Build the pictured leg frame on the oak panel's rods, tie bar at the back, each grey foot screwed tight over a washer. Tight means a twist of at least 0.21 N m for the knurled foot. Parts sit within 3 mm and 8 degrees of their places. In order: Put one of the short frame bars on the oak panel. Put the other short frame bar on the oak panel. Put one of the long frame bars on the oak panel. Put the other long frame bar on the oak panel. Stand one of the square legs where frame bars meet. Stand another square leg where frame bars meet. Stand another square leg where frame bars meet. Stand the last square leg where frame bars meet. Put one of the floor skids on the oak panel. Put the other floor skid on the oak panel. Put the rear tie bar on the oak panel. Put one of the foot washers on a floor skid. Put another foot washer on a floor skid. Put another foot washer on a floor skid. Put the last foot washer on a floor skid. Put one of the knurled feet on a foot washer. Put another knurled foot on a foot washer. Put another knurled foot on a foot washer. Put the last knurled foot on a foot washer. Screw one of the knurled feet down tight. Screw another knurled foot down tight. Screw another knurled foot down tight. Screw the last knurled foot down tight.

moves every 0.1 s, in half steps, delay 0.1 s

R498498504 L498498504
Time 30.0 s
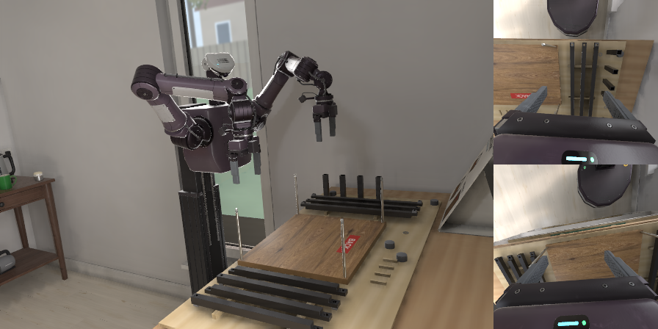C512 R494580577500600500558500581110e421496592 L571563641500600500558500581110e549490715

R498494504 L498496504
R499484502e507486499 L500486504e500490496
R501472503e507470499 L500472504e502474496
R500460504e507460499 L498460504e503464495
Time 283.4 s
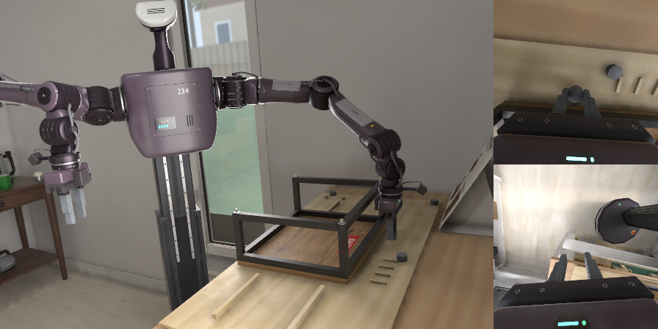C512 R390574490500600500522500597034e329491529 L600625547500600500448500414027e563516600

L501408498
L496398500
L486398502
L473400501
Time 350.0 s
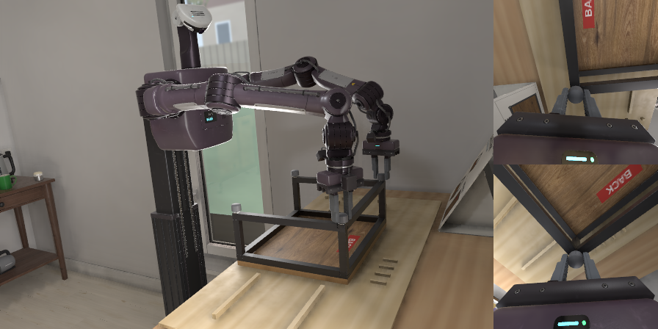C512 R553594501499600501592500539028e484508524 L607594591500600500428500569028e556499643

hold
R498496499498500499510 L495496502500498500510
R498496499498500499508 L495496502500500500508
R498496499499498497500
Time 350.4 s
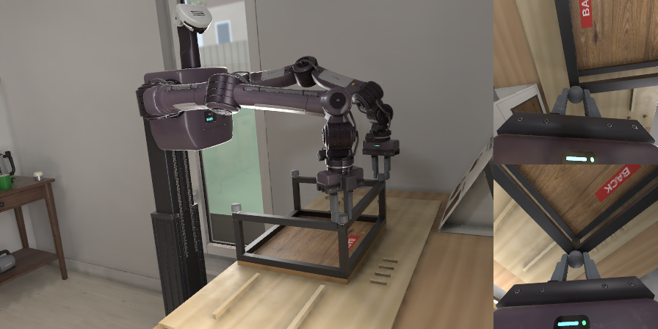C512 R553594501499600501592501539028e484508525 L607594591500600500428500570028e556499643

hold
hold
R494500504
R493498506500492500500 L496500505500492500500
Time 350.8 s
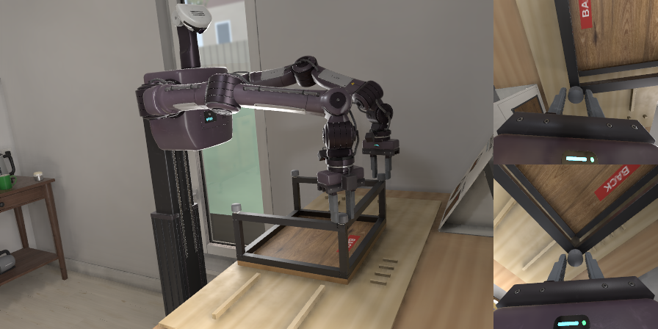C512 R553593501500600500592500539036e484508524 L607593590500600500428500570036e556499643

R494498504500456500500 L496498505500456500500
R494498504500418500500 L496498505500416500500
R494498504500400500500e510486511 L496500505500400500500
R492498503500398500500 L495500502500398500500
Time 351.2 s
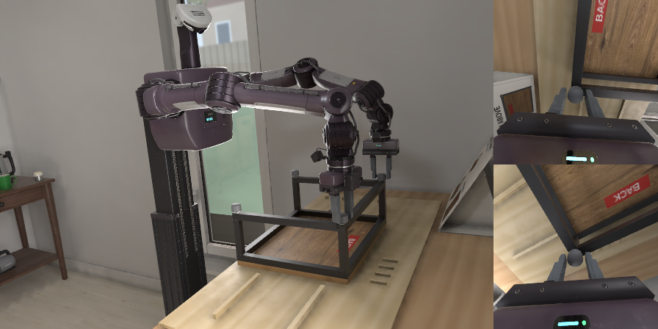C512 R553593501500600500567500574036e484505525 L607593591500600500406500534036e556502644

R492498503500398500500 L495498502500398500500
R494498504500398500500 L496498505500398500500
R495500502500398500500 L496498505500398500500e497516488
R495498502500398500500e509506509 L496500505500398500500e494506484
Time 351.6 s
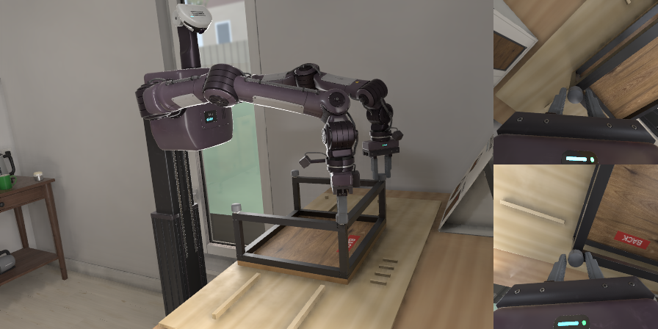C512 R553593501499600500495500600036e484501525 L607593591500600500410500457036e557506644

R494498504500398500500 L495498502500398500500
R495498502500400500500e507506508 L495498502500398500500e497508483
R495500502500398500500e508514506 L494500504500398500500e495504487
R495500502500398500500e508514506 L496496505500398500500e495502487
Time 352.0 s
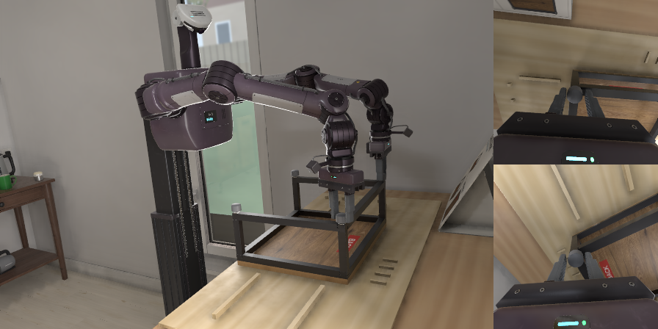C512 R553593501500600500426500568036e483501525 L607594591500600500466500406036e557506644

R495498502500398500500e508510506 L494498504500398500500
R495498502500398500500 L494498504500398500500e495508487
R495498502500398500500e507508508 L494500504499398502500e494504484
R497498503501398498500e506514505 L497498503500398500500
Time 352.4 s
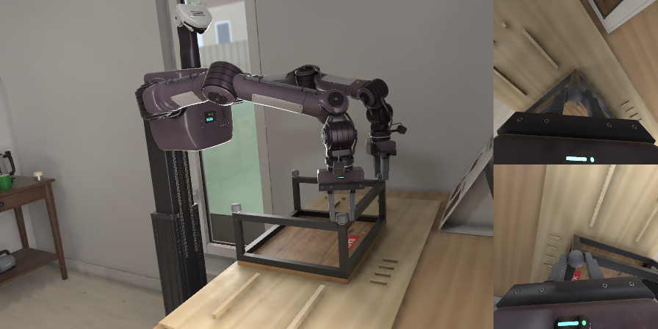C512 R553593501500600499400500495036e483501525 L607593591500600499543500410036e557506644

R495500502500398500500e507514508 L495498502500396500500e495508482
R495498502500398500500e509508509 L494498504500396500500e493498486
R494500504500398500500e509510509 L496498505500398500500
R495498502500398500500e511512510 L494498504500398500500e493510486
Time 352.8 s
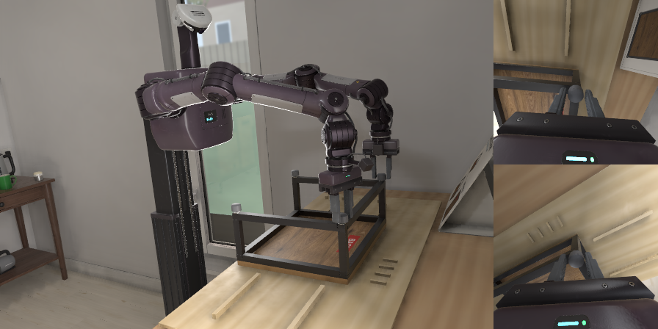C512 R553594501500600500432500426036e483501524 L607593590500600499594500466036e557506645

R497498503500398500500 L494500504499398502500e496506485
R497498503500398500500e510510511 L497498503500398500500e494504480
R495498502500398500500e508514506 L496500505502398501500e496506480
R493502501500398500500e509514509 L495498502500398500500e495508487
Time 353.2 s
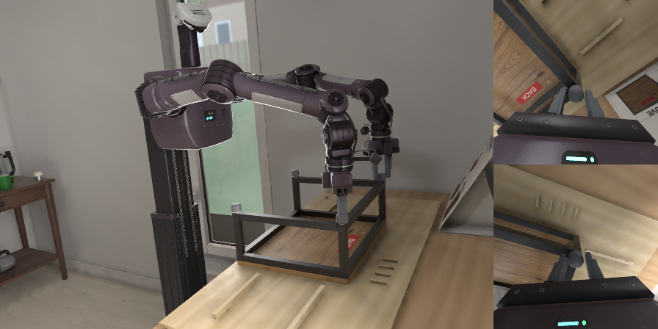C512 R553593501500600500504500400036e483501524 L607594591500600500590500543036e557506644

R496496500500396500500e511510510 L495496502500398500500e496506485
R494498504500398500500e511512510 L494500504500398500500e497508488
R496498505500398500500 L494500504500398500500e496510485
R494500504500406500500 L496498505499404502500
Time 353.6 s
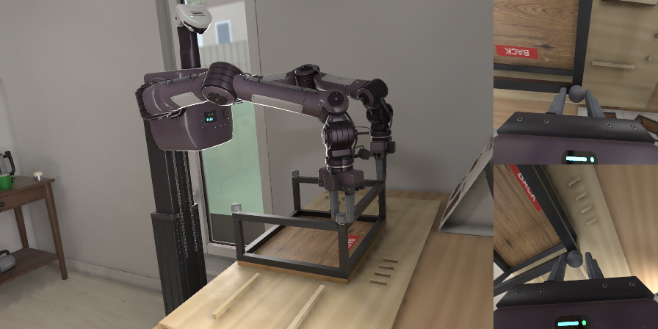C512 R553593501500600500574500432036e483501524 L607593590500600500534500594036e557506644

R495498502500442500500 L496498505500440500500
R493498501500480500500 L494500504500480500500
hold
R496498500500502500489 L494498504500500500489
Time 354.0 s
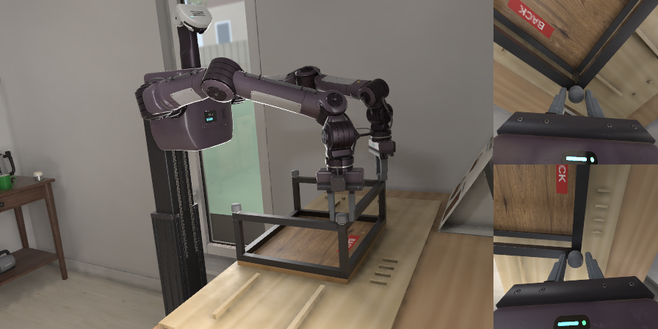C512 R553593501500600500593500464036e483498525 L607593590500600500498500600036e557507644

hold
hold
R494500504500500500500
hold
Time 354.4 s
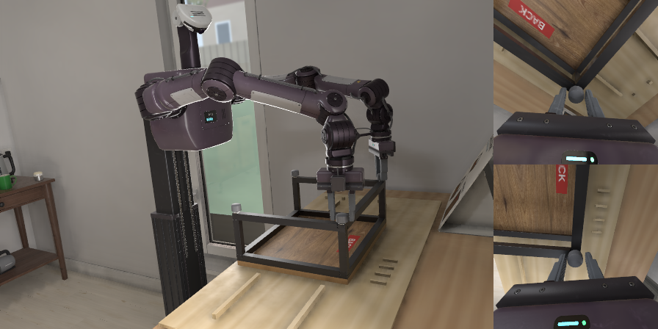C512 R553593501500600500593500463030e483499525 L607593591500600500498500600029e557507644

hold
R497498503500508500500 L495498502500508500500
R497498503500546500500 L495498502500546500500
R497498503500586500500 L495498502498586499500e492484488
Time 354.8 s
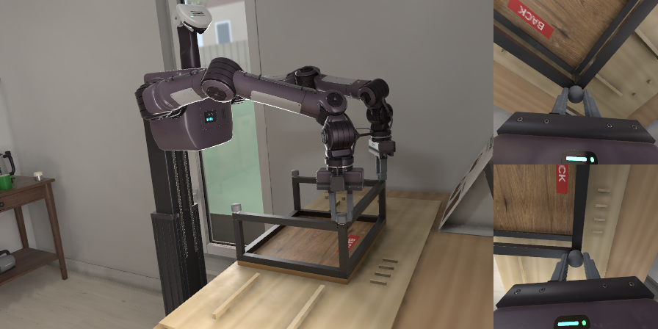C512 R553593501500600500590500456028e483500525 L607593591500600500505500600028e557507644

R497498503501604498500e507538503 L495498502498604499500
R497498503501606498500 L495498502500608500500
R497498503500608500500 L495498502500608500500
R497498503500608500500 L495498502500606500500
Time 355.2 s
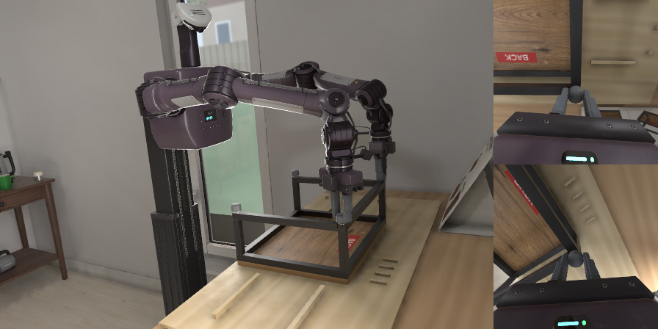C512 R553593501500600500534500406028e483505524 L607593591500600500574500567028e556502644

R497498503498608499500e509514509 L495498502500606500500
R497498503498608499500e508506510 L495498502498606499500e493504486
R497498503498606499500e510506511 L493498501498606499500e496510489
R497498503500606500500e510504511 L493498501500606500500e500510487
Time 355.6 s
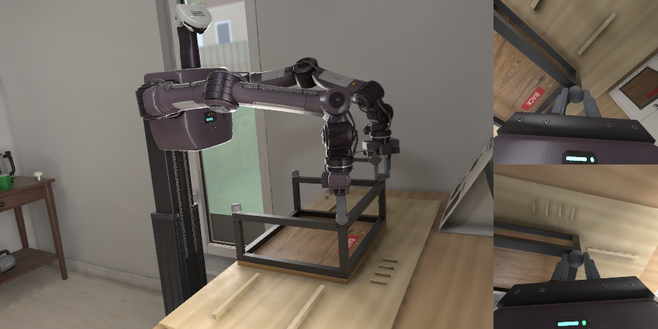C512 R553593501500600500454500411028e483506524 L607593591500600500600500493028e556500644

R497498503500606500500 L493498501500608500500e496510485
R497498501498606499500e512508512 L493498501500606500500e499508488
R497498501498608499500e510502511 L493498501500606500500e498506486
R497498503498608499500 L493498501500608500500e497508488
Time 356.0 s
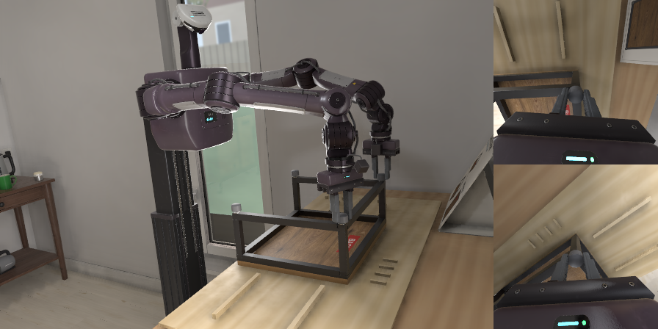C512 R553593501500600500404500473028e483506524 L607593591500600500563500422028e556501643

R497498503498606499500e513508515 L493498501500608500500e498510490
R497498503500606500500e516504514 L493498501499606502500
R497498503500606500500 L493498501499606502500e497506488
R497498503500608500500e513508515 L493498501498606499500e499508488
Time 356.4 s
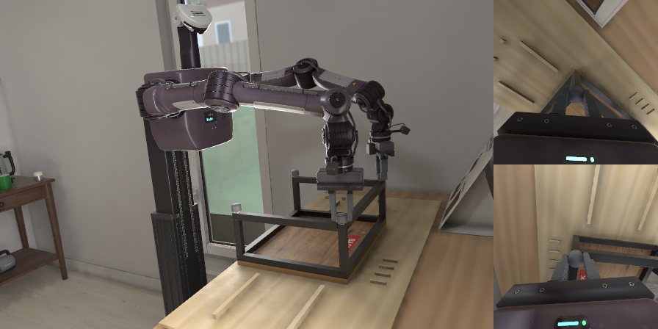C512 R553593501499600500414500552028e484507524 L607593591500600500486500401028e556501643

R497498503500608500500e512502512 L493498501500606500500e501508489
R497498503498606499500 L493496501500606500500e498508490
R497498503498606499500e512510512 L492496503499606502500e498508490
R497498503501606498500e510504511 L494496504499606502500e497510488
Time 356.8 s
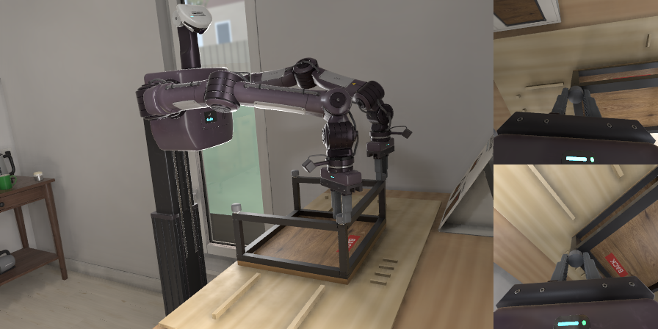C512 R553594501499600500480500598028e484507524 L607594591500600500418500442028e556500643

R497498503499606497500 L494496504500606500500e498508490
R497498503498608499500e512506512 L495496502500606500500e497508488
R497496503500608500500 L495496502500608500500e494506484
R497496503500606500500e514508513 L495496502500606500500
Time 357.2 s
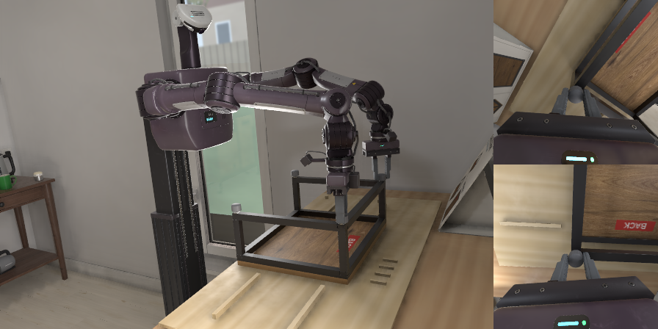C512 R553594501499600500558500582028e484507525 L607594591500600500402500520028e556500643

R497496503498606499500 L495496502500606500500
R497496503498598499500 L495496502500600500500
R497496503501562498500 L495496502500562500500
R497496503501522498500
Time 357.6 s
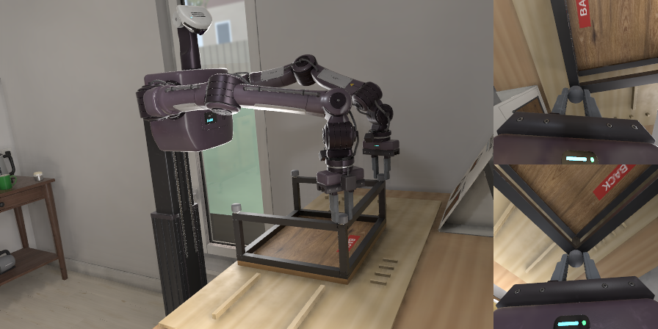C512 R553594501499600501598501521028e484509524 L607594591500600500442500582028e555496643

L495496502500502500500
hold
R497496503498498499510 L495496502500500500510
R497496503498498499508 L495496502500498500508
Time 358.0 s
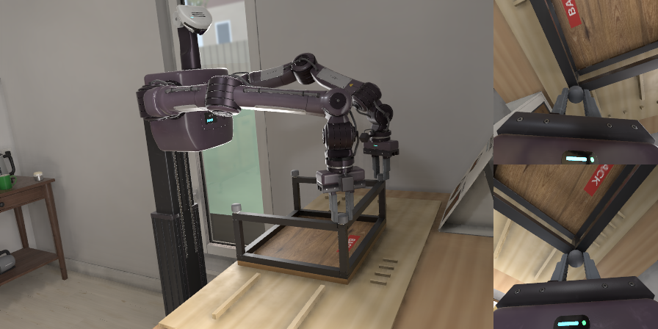C512 R553594501499600501599501517028e484509524 L607594591500600500446500584028e555496643

hold
hold
hold
hold
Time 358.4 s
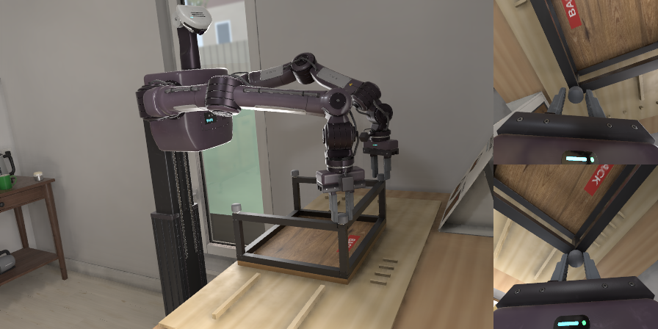C512 R553594501499600500599501517028e484509525 L607593590500600500445500584036e555496643

L497500505500500500500
hold
R494500504500492500500 L497498503500492500500
R492500503500456500500 L495498502500456500500
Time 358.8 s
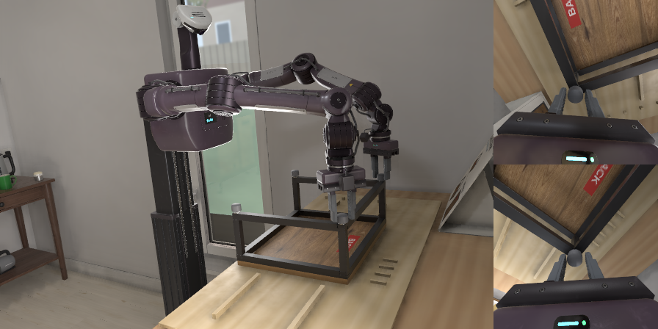C512 R553593501499600500598500518036e484509525 L607593591500600500445500583036e555496643

R492498503501418498500e506490507 L495498502500418500500
R492498503500402500500 L497498503500400500500e504538491
R494500504500398500500 L497500503500398500500
R494500504500398500500e508488510 L495502506500398500500
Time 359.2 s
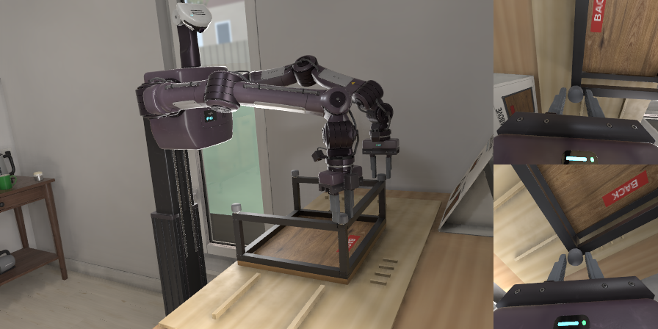C512 R553594501499600500570500571036e484506525 L607593590500600500407500536036e556502643

R495496502500398500500 L497496503500398500500
R492498503500398500500 L494498504500398500500
R494498504500398500500 L494500504500398500500
R495498502500398500500e508504510 L496500505500398500500e495512482
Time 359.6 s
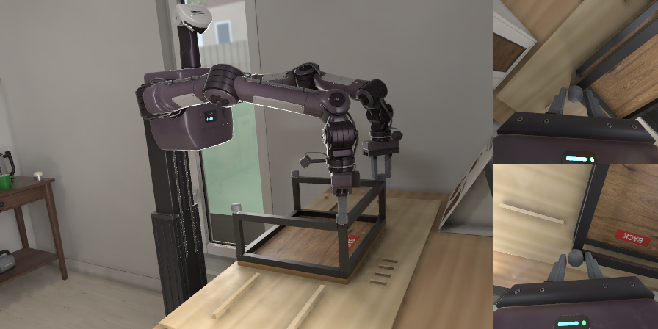C512 R553593501499600500499500600036e484501525 L607593591500600500409500459036e557506644

R495498502500398500500e509512509 L497498503500398500500
R494498499500398500500e507512508 L495496502500398500500e496502485
R495498502500398500500e507510508 L494498504500398500500e494500484
R494498504500398500500e508512506 L495496502500398500500
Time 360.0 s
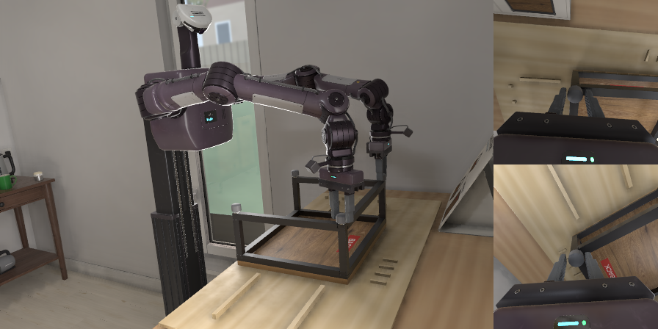C512 R553593501500600500429500570036e483501525 L607593591500600500464500407036e557505644

R495500502500398500500 L494500504500398500500e495508487
R495500502500398500500e509512509 L495502506500398500500e493502486
R497498503500398500500 L497496503500398500500e496502485
R495498502500398500500e509506509 L495498502500398500500
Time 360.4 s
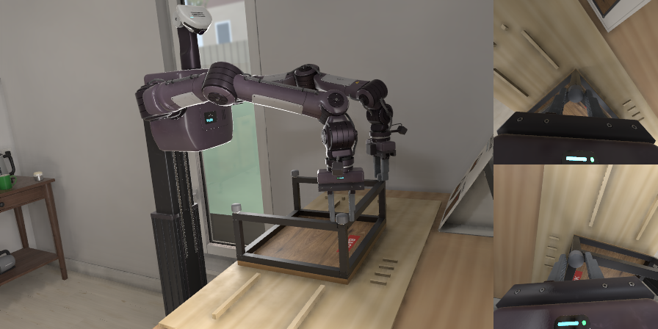C512 R553593501500600500400500499036e483501525 L607593591500600499540500408036e557505644

R494500504500398500500e507508508 L494500504500398500500e492506483
R495498502501398498500e506512505 L496498505499396502500
R495498502500398500500 L495498502500398500500e498508486
R495500502500398500500e508508510 L493500506500398500500e495506487
